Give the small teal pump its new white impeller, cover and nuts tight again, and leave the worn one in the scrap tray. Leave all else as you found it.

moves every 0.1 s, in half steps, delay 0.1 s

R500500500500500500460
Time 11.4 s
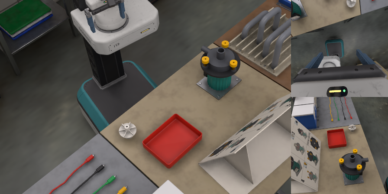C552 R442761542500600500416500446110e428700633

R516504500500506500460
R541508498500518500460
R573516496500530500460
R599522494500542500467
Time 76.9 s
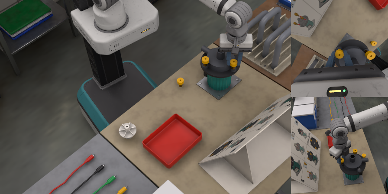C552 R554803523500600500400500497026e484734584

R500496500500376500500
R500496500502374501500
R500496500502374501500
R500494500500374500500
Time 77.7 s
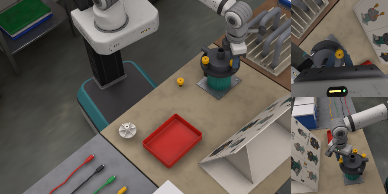C552 R554803523500600500525500403026e484734584

R500494500500374500500
R500494500500374500500
R500492500500374500500
R500494500500374500500
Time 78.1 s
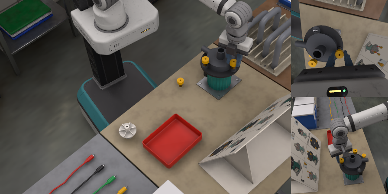C552 R554802523500600500591500459026e484734584

R500500500502374501500
R500502500502384501500
R499502502500426500500
R499500502498470499500
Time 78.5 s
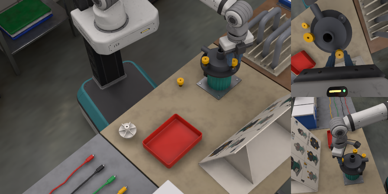C552 R554802523500600501590500544026e485735584

hold
hold
R498478499500512500500
R490458497500526500500
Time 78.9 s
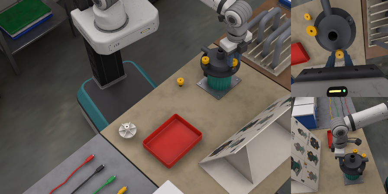C552 R554802523500600500583500555026e484734584

R464456491500558500500
R436470483500588500500
R417488478500606500500
R411502475500610500500
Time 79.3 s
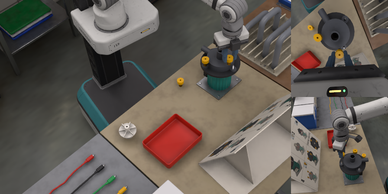C552 R547795521500600500598500520026e480730585

R411518475502614501500
R414528475500614500500
R418538476500614500500
R421546479500614500500
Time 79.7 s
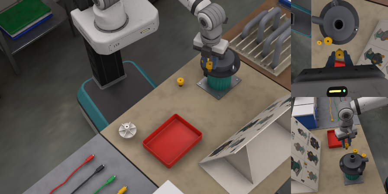C552 R531797517500600500587500451026e470723585

R429556479500614500500
R434564482500614503500
R443572487500614503500
R452580489500616500500
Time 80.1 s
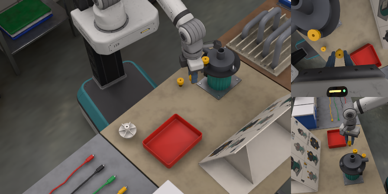C552 R514809511500600500514500401026e463721583

R464586491500616500500
R472584493500612500500
R485574496499594502500
R493560499499572502500
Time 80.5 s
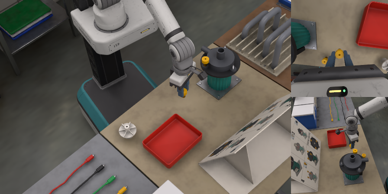C552 R506826509500600501437500422026e463725578

R497544500500540500500
R499530502498516499500
R500514500
R502504501500500500500
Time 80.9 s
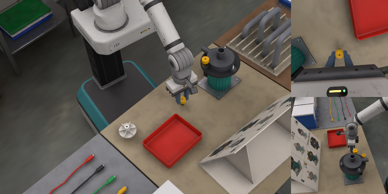C552 R505836509500600500415500448026e464728575

R500502500
hold
R500502500500500500516
hold
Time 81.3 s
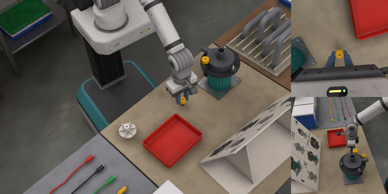C552 R505837509500600500415500448026e464728575

hold
R500502500
hold
hold
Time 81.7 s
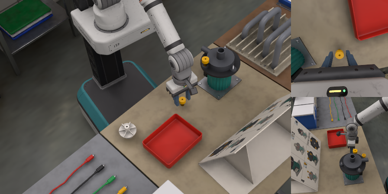C552 R505837509500600500415500448042e464728575

R500494500500502500500
R500474500500516500500
R502448501500536500500
R505428507500568500500
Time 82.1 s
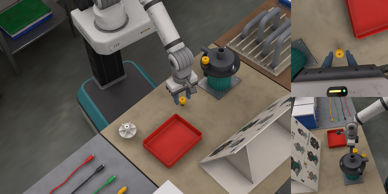C552 R505834509500600500411500455042e464727575

R512418510498596499500
R520418517500610500500
R526422522500614500500
R531426526500614500500
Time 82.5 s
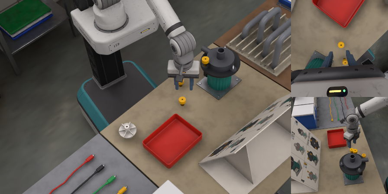C552 R508818512500600500402500521042e462722582

R534430531500614500500
R539432535500614500500
R542436537500614500500
R546444541500614500500
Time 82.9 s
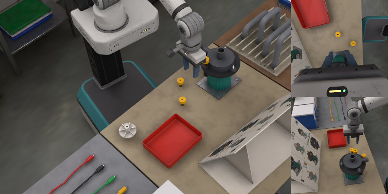C552 R516803518500600500448500585042e462718588

R549452544500612500500
R551472542500604500500
R548494540500594500500
R532520527500574500500
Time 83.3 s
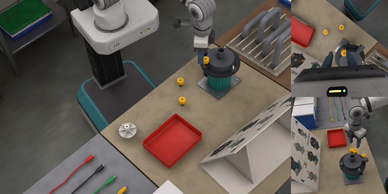C552 R525795527499600500522500598042e464716593

R514536514498552499500
R502540504500528497500
R500534500
R498520499
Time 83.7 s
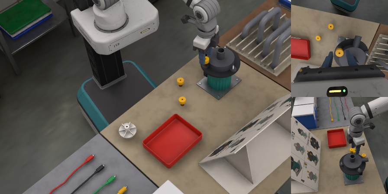C552 R529801530500600500552500586042e467717594

hold
hold
hold
R500500500500500500474
hold
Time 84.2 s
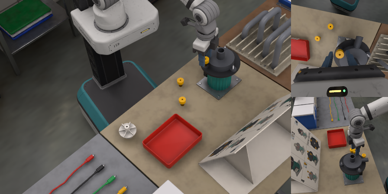C552 R528803530500600500552500585042e467717594

hold
hold
hold
hold
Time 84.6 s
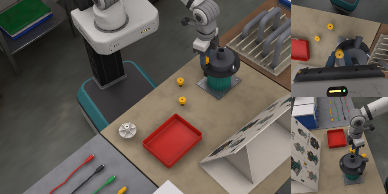C552 R528804530501600500552500585026e467717594

R500500500499492502500
R500500500499450502500
R500500500500406500500
R500500500500382500500
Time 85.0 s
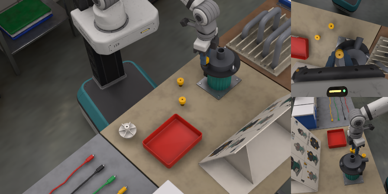C552 R528804530500600500548500588026e467717594

R500500500499376502500
R500500500499376502500
R500500500500376500500
R500500500500376500500
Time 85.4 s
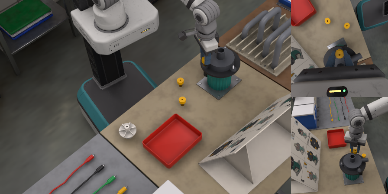C552 R528803530500600500457500590026e467717594

R500500500500376500500
R500500500500376500500
R500500500500376500500
R500500500500376500500
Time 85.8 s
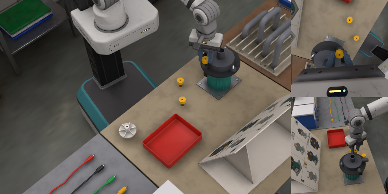C552 R529803530500600500403500523026e467717593

R500500500500376500500
R500500500500376500500
R500500500500376500500
R500500500500376500500
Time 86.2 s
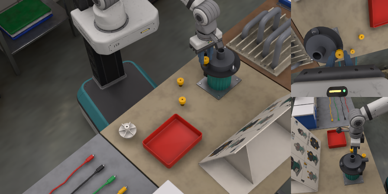C552 R529803530500600500421500439026e467717593

R500500500500376500500
R500500500500376500500
R500500500500376500500
R500500500500376500500
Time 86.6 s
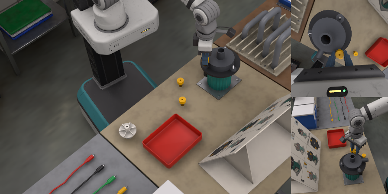C552 R529803530500600500486500401026e467717593

R500500500500376500500
R500500500500376500500
R500500500500376500500
R500500500500376500500
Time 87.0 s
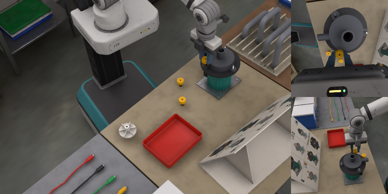C552 R529803530500600500575500434026e467717593

R500500500500376500500
R500500500500376500500
R500500500500388500510
R500500500500442500509
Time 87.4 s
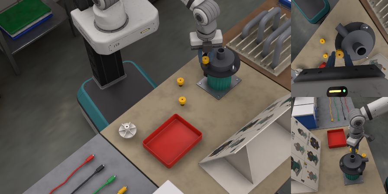C552 R529803530500600500599500517026e467717594

R500500500500506500500
R500500500500566500500
R500500500500604500500
R500500500500622500500
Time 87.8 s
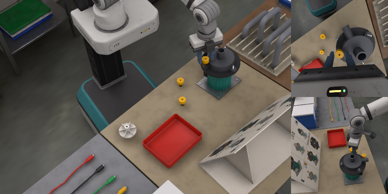C552 R529803530500600500597500523035e467717594

R500498500500626500500
R500498500500626500500
R500498500500626500500
R500500500500624500500
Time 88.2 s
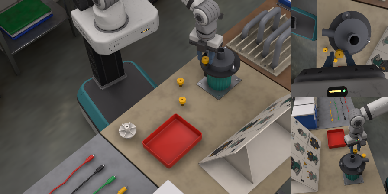C552 R529803530500600500580500440035e467717593

R500500500500624500500
R499500502500626500500
R499500502500626500500
R500500500500626500500
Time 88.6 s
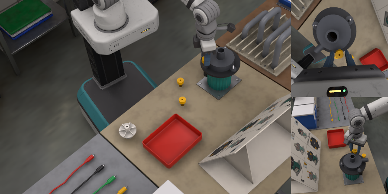C552 R529803530500600500503500400035e467717594

R500500500500624500500
R500500500500624500500
R500498500500626500500
R500498500500626500500
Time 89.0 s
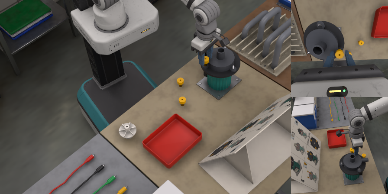C552 R529803530500600500424500435035e467717594

R500500500500626500500
R500500500500624500500
R500500500500624500500
R500500500498626499500
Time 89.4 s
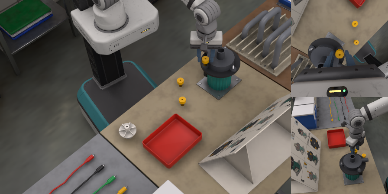C552 R529803530500600500400500509035e467717593

R497500500498626499500
R499498502500626500500
R500498500500618500500
R501500498500576500500
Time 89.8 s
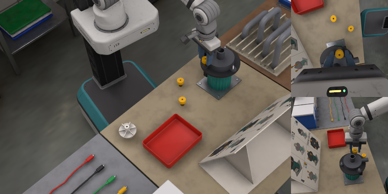C552 R528803530500600500454500589035e467717594

R500500500
hold
hold
R500500500500484500481
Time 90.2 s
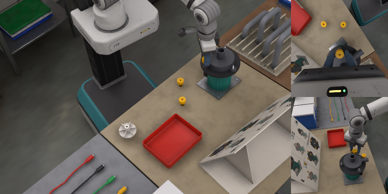C552 R529803530500600500486500599035e467717593

R500500500500464500500
R500500500500428500500
R499500502500396500500
R500498500500378500500
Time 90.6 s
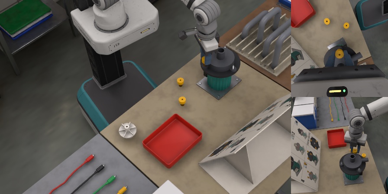C552 R529803530500600500469500595027e467717593

R500498500500374500500
R500500500500374500500
R500500500500374500500
R500500500500374500500
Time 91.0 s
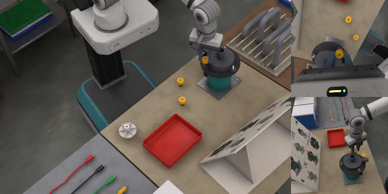C552 R529803530500600500404500528026e467717594

R500500500500374500500
R500498500502376501500
R500498500502376501500
R500500500500374500500
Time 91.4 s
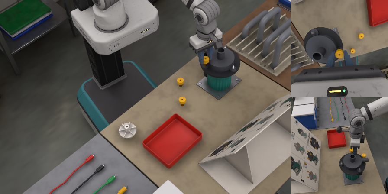C552 R528803530500600500418500442026e467717594

R500500500500374500500
R500500500500374500500
R500500500500374500500
R500500500500374500500
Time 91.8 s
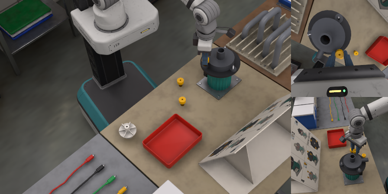C552 R528803530500600500494500400026e467717594

R500498500500376500500
R500498500500376500500
R500498500500374500500
R500500500500374500500
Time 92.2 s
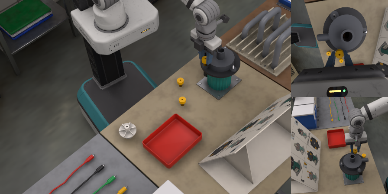C552 R528803530500600500574500433026e467717594

R500500500500374500500
R500500500500374500500
R500500500500386500510
R500500500500440500509
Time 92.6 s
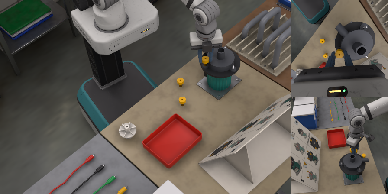C552 R529803530500600500600500505026e467717594

R500500500499506502500
R500498500499566502500
R499498502500604500500
R499500502500622500500
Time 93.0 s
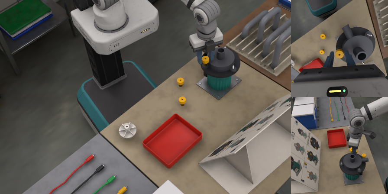C552 R529803530500600500597500523035e467717594

R500500500500626500500
R500500500500626500500
R500500500500626500500
R500498500500624500500
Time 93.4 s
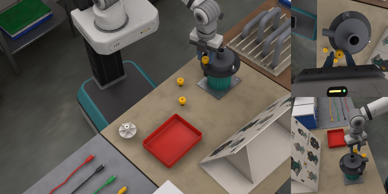C552 R529803530500600500580500440035e467717594

R500498500500624500500
R500500500500626500500
R500500500500626500500
R500500500500626500500
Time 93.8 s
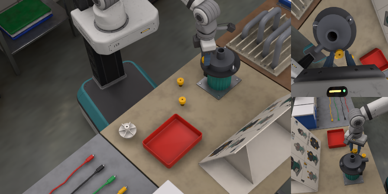C552 R528803530500600500503500400035e467717593

R500500500500626500500
R499500502500624500500
R500500500500624500500
R500498500500626500500
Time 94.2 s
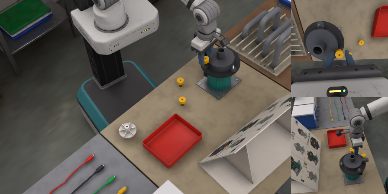C552 R529803530500600500431500428035e467717593

R500498500500626500500
R500500500500626500500
R500500500500624500500
R500500500500624500500
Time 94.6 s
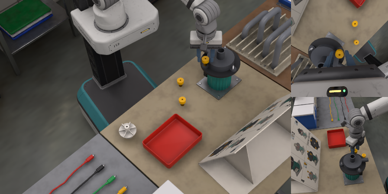C552 R529803530500600500402500520035e467717593

R499500502500626500500
R499500502500626500500
R500498500499614502481
R500498500499560502500
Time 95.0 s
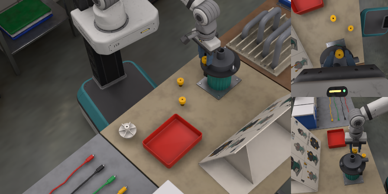C552 R528803530500600501454500589035e467717593

R500500500500494500500
R500500500500434500500
R500500500500396500500
R500500500500378500500
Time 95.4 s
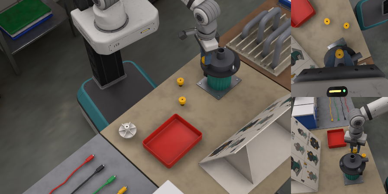C552 R529803530500600500461500592026e467717593

R500500500500374500500
R500500500500374500500
R500500500500374500500
R500500500500374500500
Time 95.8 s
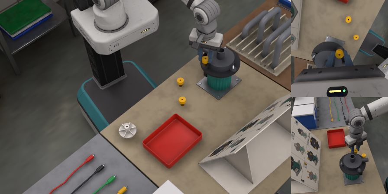C552 R529803530500600500404500528026e467717594

R500500500502374501500
R500500500502376501500
R500500500502376501500
R500500500500374500500
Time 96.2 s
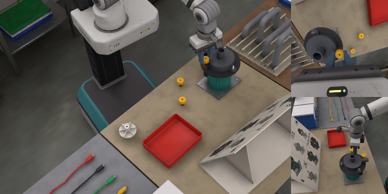C552 R529803530500600500418500442026e467717594

R500500500500374500500
R500500500500374500500
R500500500500374500500
R500500500500374500500
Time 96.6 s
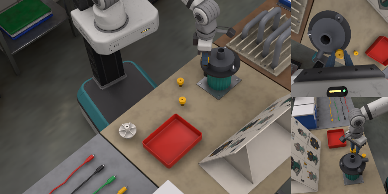C552 R529803530500600500494500400026e467717594

R500500500500376500500
R500500500500376500500
R500500500500374500500
R500500500500374500500
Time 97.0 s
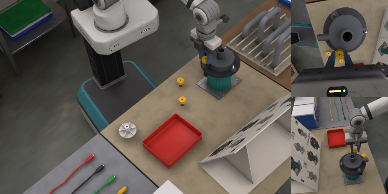C552 R529803530500600500574500433026e467717594

R500500500500374500500
R500500500500374500500
R500500500500382500500
R500500500500424500500
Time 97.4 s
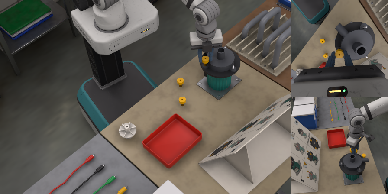C552 R529803530500600500600500505026e467717594

hold
hold
hold
R500500500499516502510
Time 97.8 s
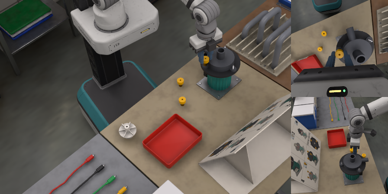C552 R529803530500600500588499548026e467717594

R500500500500536500508
R500500500500572500500
R500500500500604500500
R500500500499622502500
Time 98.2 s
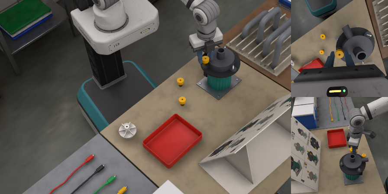C552 R529803530500600500597499523034e467717593

R499498502500626500500
R500498500500626500500
R500500500500626500500
R500500500500624500500
